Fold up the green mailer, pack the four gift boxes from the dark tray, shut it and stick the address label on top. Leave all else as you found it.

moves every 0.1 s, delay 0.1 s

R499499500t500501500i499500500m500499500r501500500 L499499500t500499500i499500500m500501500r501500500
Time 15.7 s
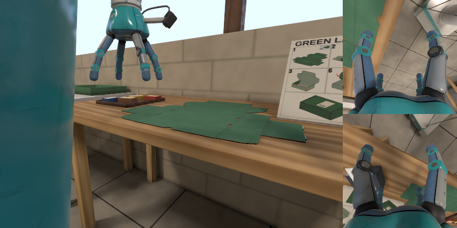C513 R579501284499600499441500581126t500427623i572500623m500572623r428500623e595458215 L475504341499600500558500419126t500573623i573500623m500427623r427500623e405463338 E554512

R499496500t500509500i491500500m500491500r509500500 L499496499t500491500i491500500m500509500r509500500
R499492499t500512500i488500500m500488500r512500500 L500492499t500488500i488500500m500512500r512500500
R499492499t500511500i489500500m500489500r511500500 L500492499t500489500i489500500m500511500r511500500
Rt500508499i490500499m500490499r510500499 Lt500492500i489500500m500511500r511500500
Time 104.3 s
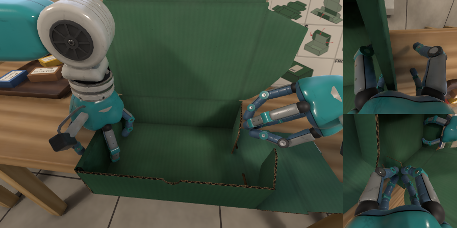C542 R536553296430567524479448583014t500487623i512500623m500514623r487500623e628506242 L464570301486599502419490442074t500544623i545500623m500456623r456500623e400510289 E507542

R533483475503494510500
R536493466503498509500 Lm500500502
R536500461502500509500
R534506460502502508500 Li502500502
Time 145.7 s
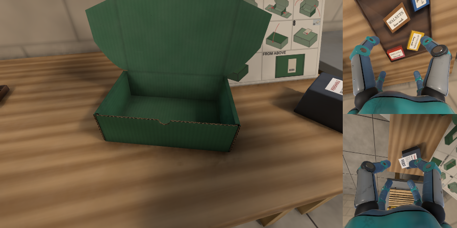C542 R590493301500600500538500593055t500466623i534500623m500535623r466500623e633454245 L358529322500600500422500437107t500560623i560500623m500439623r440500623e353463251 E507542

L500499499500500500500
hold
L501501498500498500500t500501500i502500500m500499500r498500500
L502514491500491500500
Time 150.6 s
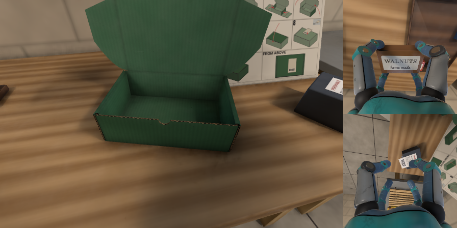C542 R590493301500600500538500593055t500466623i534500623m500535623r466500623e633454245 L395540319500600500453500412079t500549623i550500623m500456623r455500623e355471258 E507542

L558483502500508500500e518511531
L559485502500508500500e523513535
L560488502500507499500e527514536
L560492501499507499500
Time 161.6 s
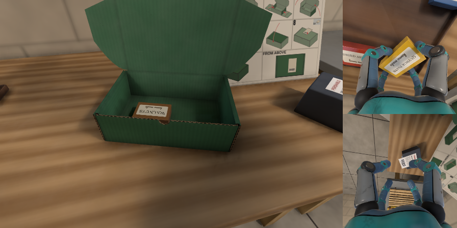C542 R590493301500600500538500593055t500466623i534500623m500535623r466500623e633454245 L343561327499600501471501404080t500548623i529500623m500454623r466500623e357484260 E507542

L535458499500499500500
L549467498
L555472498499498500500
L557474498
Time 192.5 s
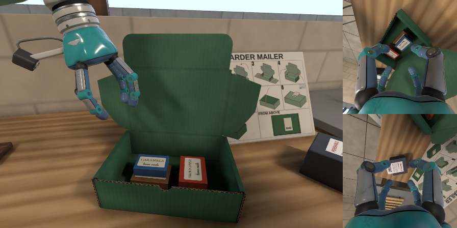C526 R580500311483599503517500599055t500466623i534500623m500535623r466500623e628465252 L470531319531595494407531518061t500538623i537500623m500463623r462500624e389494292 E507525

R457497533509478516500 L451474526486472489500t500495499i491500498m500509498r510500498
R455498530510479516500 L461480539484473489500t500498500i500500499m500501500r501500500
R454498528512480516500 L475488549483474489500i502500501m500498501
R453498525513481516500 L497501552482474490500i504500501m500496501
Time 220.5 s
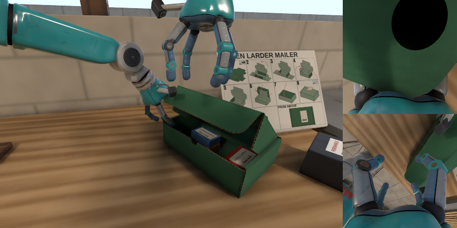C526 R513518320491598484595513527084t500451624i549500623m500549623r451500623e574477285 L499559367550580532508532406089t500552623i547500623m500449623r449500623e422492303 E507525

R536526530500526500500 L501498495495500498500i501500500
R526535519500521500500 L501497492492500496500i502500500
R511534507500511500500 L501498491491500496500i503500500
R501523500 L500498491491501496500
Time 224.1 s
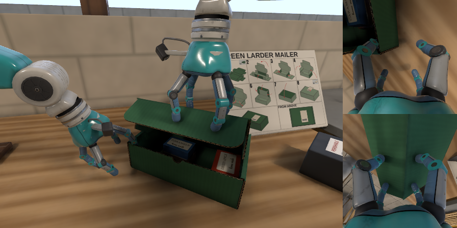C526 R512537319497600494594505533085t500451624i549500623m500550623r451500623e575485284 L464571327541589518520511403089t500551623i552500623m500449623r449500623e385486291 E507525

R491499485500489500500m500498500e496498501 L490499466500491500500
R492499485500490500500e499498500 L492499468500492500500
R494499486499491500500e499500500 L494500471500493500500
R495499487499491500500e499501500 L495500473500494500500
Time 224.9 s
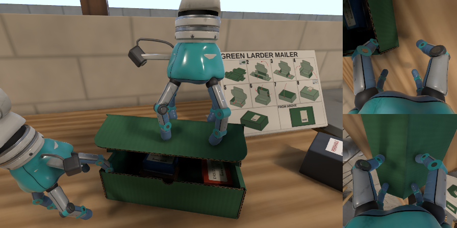C525 R507537308499600494581505558085t500451624i549500623m500549623r451500623e574485285 L457570303536589527540511409089t500552623i551500623m500449623r449500623e372492280 E507525

hold
hold
R502483498500499500500t500495500i505500500m500503501r495500500 L502489500
R506469494501496500500t500487500i513500500m500514501r487500500 L504479500
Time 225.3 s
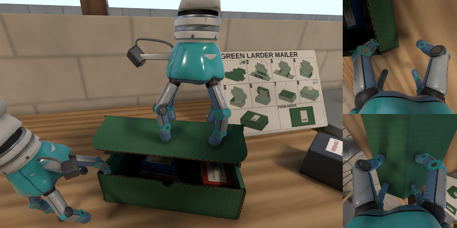C526 R507537308498600493581505559085t500451624i549500623m500549623r451500623e574485285 L457570303536589527541511409089t500552623i551500623m500449623r449500623e372492280 E507525

R521472481504486501500t500479499i521500500m500522500r479500500 L499476495i500500499
R537485467507476501500t500482499i519500499m500520499r481500499 L489478490i501500500
R545491461509470501500i512500499r488500499 L476481493501501500500
R545495459509468501500t500496500 L465483501501502500500e478469475
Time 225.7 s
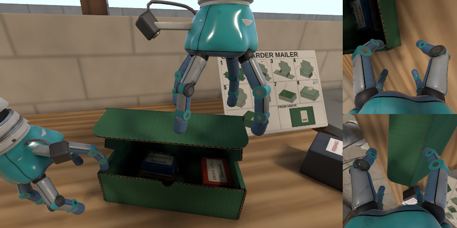C526 R515528300498600499567502574123t500432623i568500624m500568624r432500624e586480283 L456562301536589527541511409089t500552623i550500623m500449623r449500623e370486278 E507525

R539505459510466500500 L464484521502503501500e483467481
R532517461510465499500 L469483542504505501500e493473489
R519534468510466498500 L476483553504506501500e500479499
R505548474510467497500 L483484556504506501500
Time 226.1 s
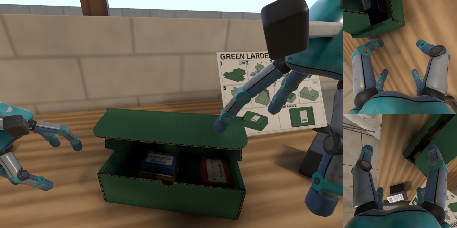C525 R532530283495599513522488597126t500427623i573500623m500573623r427500623e607482274 L442555310537589528536515408089t500552623i551500623m500449623r448500623e363474270 E507525

R497553477510469496500 L500487556505506501500
R495552481510471496500 L515491556505506501500
R494539497507480498500 L524492555505506502500
R493526512504490499500e495510501 L528493553504506502500e535508534
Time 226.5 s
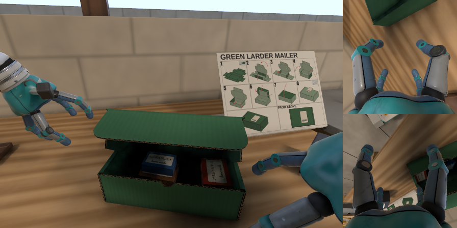C525 R533553273491597525475474593126t500428623i573500623m500573623r427500623e608496270 L441551335538587531528521406089t500552623i551500623m500449623r448500623e369472278 E507525

R492517521e496502504 L531494551505506502500e539509533
R493512523501499500500e493503503 L534497548505506502500e541512530
R495510520 L542504538505506501500e544516528
R497511516 L550510527505505502500
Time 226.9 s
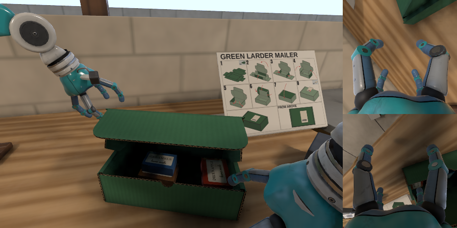C526 R529562281490596527466471589126t500428623i573500623m500573623r427500623e606499271 L455549358539586533518528406089t500552623i551500623m500449623r448500623e386477292 E507525

R499511514 L554515519505505502500
R500511513 L556516516505505502500
R500512512 L554518512505505502500
R500511511 L551519509504504501500e553518507
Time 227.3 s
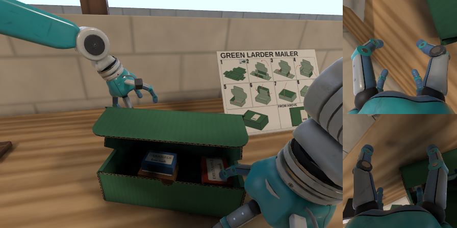C526 R529567288490596527466471589126t500428623i573500623m500573623r427500623e605500271 L478555367539585535509534407089t500552623i551500623m500449623r448500623e407484301 E507525

R500506506 L545522502503503501500
L538522494
L527519489
L517512488
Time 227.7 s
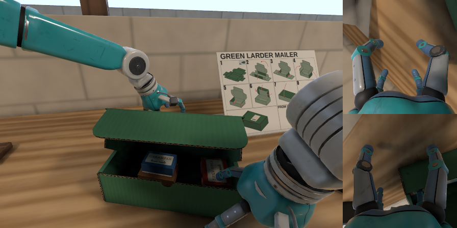C526 R529571291489596527466471589126t500428623i573500623m500573623r427500623e604502270 L498565369540584536504538408089t500552623i551500623m500449623r448500623e427493303 E507525

L508506491
L503501496
hold
hold
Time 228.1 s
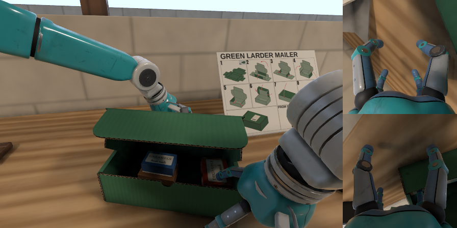C526 R529571291489596527466471589126t500428623i573500623m500573623r427500623e604502270 L503569365540584537504538408089t500552623i551500623m500449623r448500623e431495302 E507525

R500501500
R500503501
R500504501499500499500
R499503501499499499500
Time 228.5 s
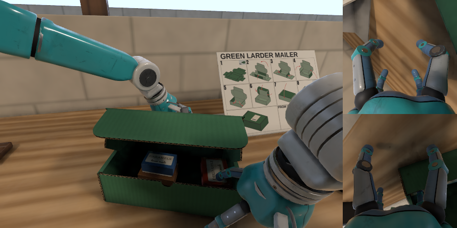C526 R529572291489596527466471589126t500428623i573500623m500573623r427500623e604503270 L503569365540584537504538408089t500552623i551500623m500449623r448500623e431495302 E507525

R497501504500493500500
R496499506500486500500
R495499508500484500500
R495499507500486500500
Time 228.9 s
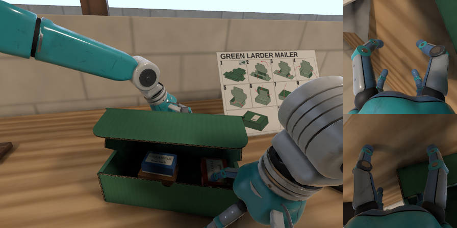C526 R528573293487596525457472586126t500428623i573500623m500573623r427500623e603502271 L503569365540584537504538408089t500552623i551500623m500449623r448500623e431495302 E507525

R497499504500492500500
hold
R499498499
hold
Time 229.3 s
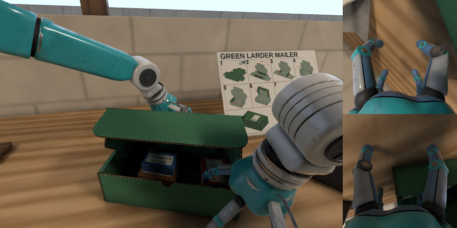C526 R526573296484596523446472579126t500428623i573500623m500573623r427500623e603500272 L503569365540584537504538408089t500552623i551500623m500449623r448500623e431495302 E507525

hold
hold
R504498496499503499500
R508496493497507498500
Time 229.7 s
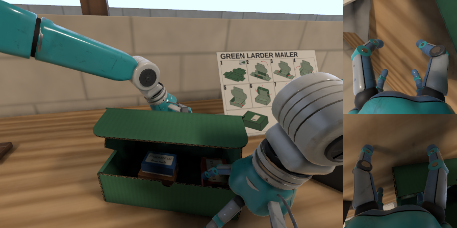C526 R526573295484596523446472579126t500428623i573500623m500573623r427500623e602500272 L503569365540584537504538408089t500552623i551500623m500449623r448500623e431495302 E507525

R510495492496509498500
R509496493497509498500
R506498496498505498500
R502498498e499496502
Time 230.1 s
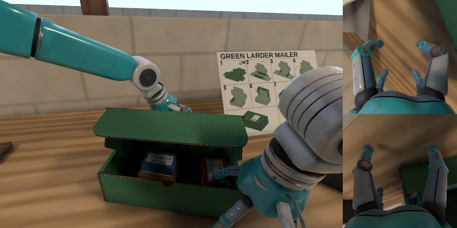C526 R530572293489597520455477586126t500428623i573500623m500573623r427500623e604500271 L503569365540584537504538408089t500552623i551500623m500449623r448500623e431495302 E507525

hold
hold
hold
R500500499
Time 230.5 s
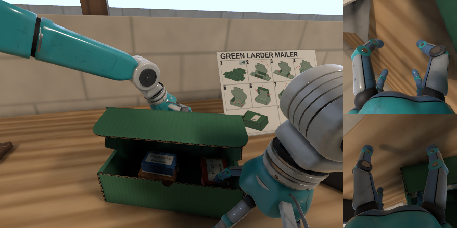C526 R531571292490598519456478587126t500428623i573500623m500573623r427500623e604498272 L503569365540584537504538408089t500552623i551500623m500449623r448500623e431495302 E507525

R499501500
R498501501500497500500
R497502503500494500500
R497501504500492500500
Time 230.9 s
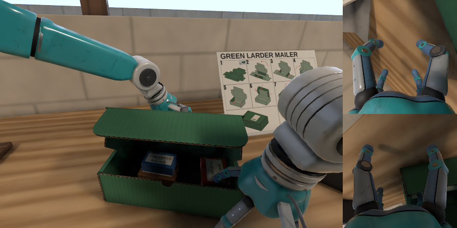C525 R530572293490598519453478586126t500428623i573500623m500573623r427500623e604499272 L503569365540584537504538408089t500552623i551500623m500449623r448500623e431495302 E507525

R497500504500491500500m500499501
R496500504500492500500m500498501
R496500503500493500500
R498500502499495499500
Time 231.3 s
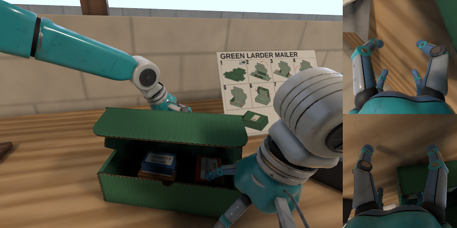C526 R529572295487597519444477579126t500427623i573500623m500574622r427500623e603498273 L503569365540584537504538408089t500552623i551500623m500449623r448500623e431495302 E507525

Rm500497501
Rm500497502
Rm500496502
R500497499500501500500t500504500i495500500m500493501r505500500
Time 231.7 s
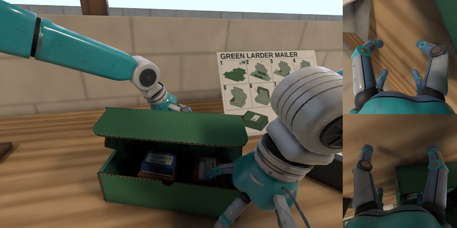C525 R528572295487597518441478578126t500427623i573500623m500574622r427500623e602497273 L503569365540584537504538408089t500552623i551500623m500449623r448500623e431495302 E507525

R500491495500504500500t500512500i487500500m500486501r513500500
R499484490500508500500i488500500m500488500r512500500
R499479483501512501500t500510500i489500500m500490500r511500500
R499478476503513502500t500506500i489500500m500490500r511500500
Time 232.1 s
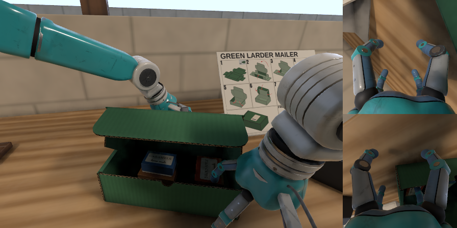C526 R528568293488597520448477582109t500439624i561500623m500561624r439500623e603496273 L503569365540584537504538408089t500552623i551500623m500449623r448500623e431495302 E507525

R502480467503511502500t500505500i489500500m500489500r511500500
R505479464502511502500t500505500i496500500r505500500
R507470471498515501500t500506500i496500500m500497500r504500500e504491500
R506458482494519502500t500502500i494500500m500496500r506500500
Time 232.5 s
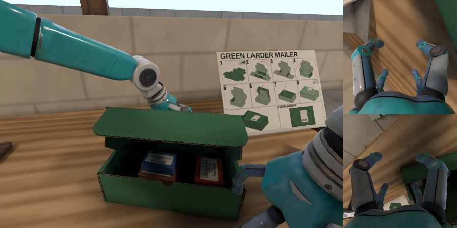C525 R529559279489596525465473590091t500446624i551500623m500550624r449500623e606497271 L503569365540584537504538408089t500552623i551500623m500449623r448500623e431495302 E507525

R504449499491524502500t500512500i474500497m500477497r525500497
R502444512489528503500t500502500i499500500m500499500r501500500
R496445521488531503500t500508499i493500499m500491499r507500499
R488451526487532502500t500497499i512500500m500511500r488500500
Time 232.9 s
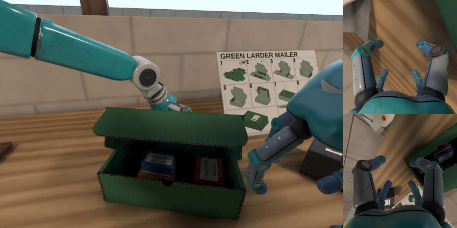C526 R531537280493599515502485599074t500453624i539500623m500540623r460500623e607486273 L503569365540584537504538408089t500552623i551500623m500449623r448500623e431495302 E507525

R474469533487532500500r492500500
R462488539488532499500
R457500541489530498500i504500500e447497520
R457504541490529497500
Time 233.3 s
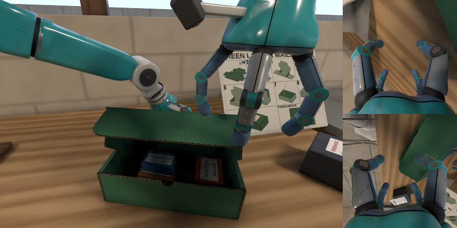C526 R519526295496600499549503587084t500451623i548500623m500548623r452500623e594479280 L503569365540584537504538408089t500552623i551500623m500449623r448500623e431495302 E507525

R459506540491528497500
R462508536492525498500
R475515522496516498500
R490523506500507499500
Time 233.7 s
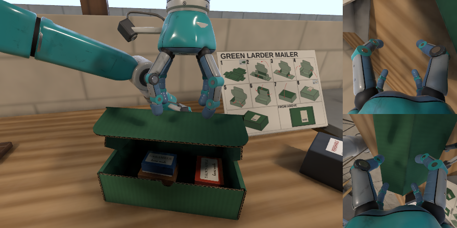C526 R502529311497599485579512561085t500451623i549500623m500549623r451500623e569479285 L503569365540584537504538408089t500552623i551500623m500449623r448500623e431495302 E507525

R499522498507502499500
R500516496515500499500
R500514497518499498500
R500515498518499498500
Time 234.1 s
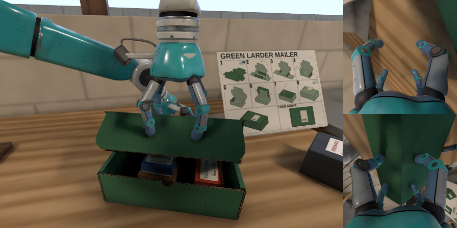C526 R500538312499600499581501559085t500451623i549500623m500549623r450500623e567483285 L503569365540584537504538408089t500552623i551500623m500449623r448500623e431495302 E507525

R500517500517500498500
R501519502515500498500
R500520502513499498500r502500501e501506499
R500520500512499499500r503500501e497505500
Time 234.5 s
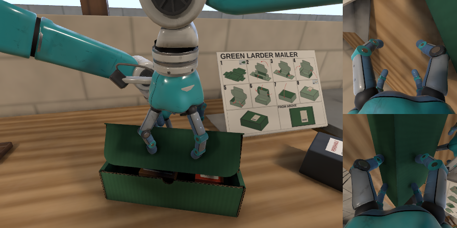C525 R501546312503598522580485557085t500450623i549500623m500549623r449500623e569485285 L503569365540584537504539408089t500551623i551500623m500449623r448500623e431495302 E507525

R500518497513500498500
R499515494514500498500t500501500
R499508496510500499500r504500500
R500502499t500502501
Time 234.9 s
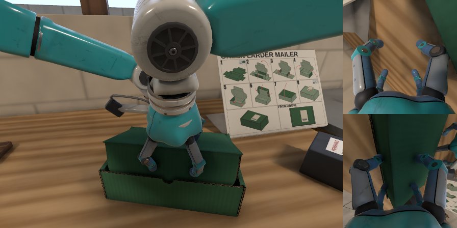C525 R500553311505592539580472554085t500450623i549500623m500549623r449500623e567487285 L503568365540584537504538408089t500551623i551500623m500449623r448500623e431495302 E507525

Rr505500500 Lt500501499
hold
R500499501499500500500r505500500
R501499500492501501500 Lt500502500
R502499498484501502500r505500500
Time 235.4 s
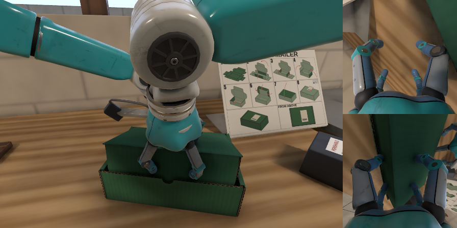C525 R500553311505592540580472554085t500451624i549500623m500549623r449500623e567487285 L503568365540584537504538408088t500551623i551500623m500449623r448500623e431495302 E507525

R502500497480501503500
R502503496479501503500r501500501 Lt500502500
R501507496481501503500t500499499r498500500
R500511495484500503500m500498501r497500500
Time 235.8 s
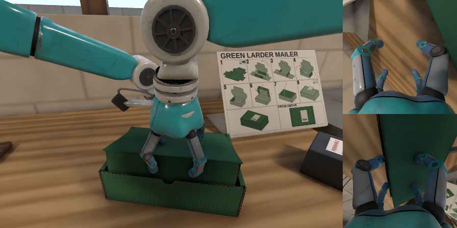C526 R501554310502599515581490558085t500452624i549500623m500550623r454500623e569489285 L503569365540584537504538408090t500552623i551500623m500449623r448500623e431495302 E507525

R500513495490500502500
R500517495
R500519494i500500501m500496502
Ri500500502 Lt500501500
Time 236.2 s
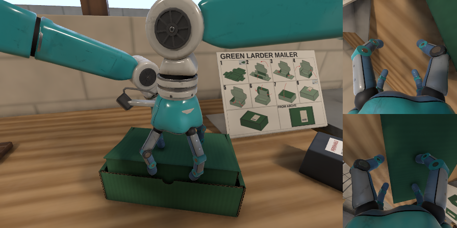C525 R501555310500600504582497558087t500451623i549500622m500552621r451500623e568492285 L503568366540584537504539408090t500552623i551500623m500449623r448500623e431495303 E507525

Rm500495503
Rm500494504 L500499500
R501517495i500500503 L498499501t500500499
R501512495m500493504 L487496510500501500500
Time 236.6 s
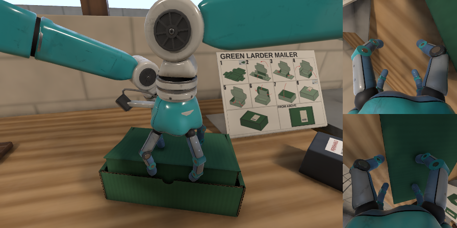C525 R501555310501600506582496557088t500451623i549500622m500552621r451500623e568492285 L503568366540584537504539408090t500552623i551500623m500449623r448500623e431495303 E507525

R501507495 L472492520500503500500
R501502495m500493503e501500500 L459491519500507500500
R500497495m500493502 L453494510500512500500t500500501
R500497495 L450494504500514500500
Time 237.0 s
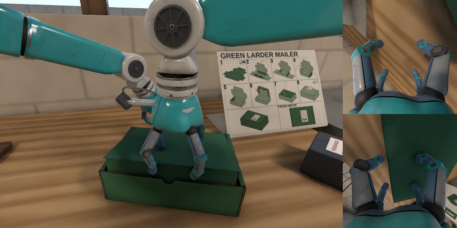C526 R501554309501600504581497558087t500451623i549500624m500551624r451500623e568490284 L493566371542584535499538408090t500552622i551500623m500449623r448500623e425496302 E507525

Ri500500499 L450495503500515500500
Rm500493500 L449495502500515500500
Ri500500499 L449496499500515500500
Rm500494499 L451497493500516500500e476500492
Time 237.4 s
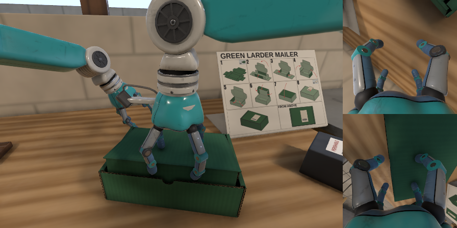C526 R501554308500600501581499558085t500451623i549500624m500549625r451500623e568490284 L471565374548584525480538410090t500552623i551500623m500449623r448500623e411498299 E507525

L454499485500516500500
L457501476500516500500
Rm500495499 L460503469500515500500
Rm500496499 L464503466500515500500
